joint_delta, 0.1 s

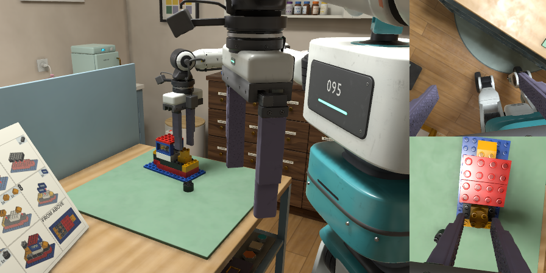R joints 83 93 -83 106 -90 90 62, 350 -506 955, 0 0 -100, -76 -65 0, 42. L joints 125 43 -92 116 123 -98 75, 339 155 1145, 0 0 -100, 0 -100 0, 128. Torso joints 388. Base. Camera 466 572 1354, -16 -93 -33, -99 16 0

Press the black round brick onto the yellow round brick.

R503493512531504515618503
